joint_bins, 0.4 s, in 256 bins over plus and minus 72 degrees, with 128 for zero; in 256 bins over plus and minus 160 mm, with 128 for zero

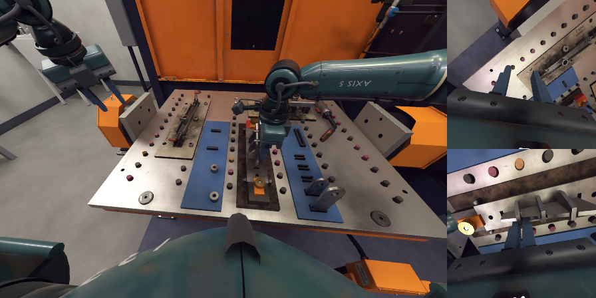R joints 109 29 -104 105 -75 81 -16, 421 -81 63, 0 0 -100, 100 -1 0, 5. L joints 108 68 -82 105 -86 99 -101, 457 341 187, 27 0 -96, 63 -76 18, 38. Torso joints 252. Base. Head 5 45. Camera 110 7 382, 70 6 -71, 9 -100 0

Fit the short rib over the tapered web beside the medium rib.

127 128 128 128 127 127 128 0 128 128 128 128 128 128 128 88 128 128 128 128 128 128
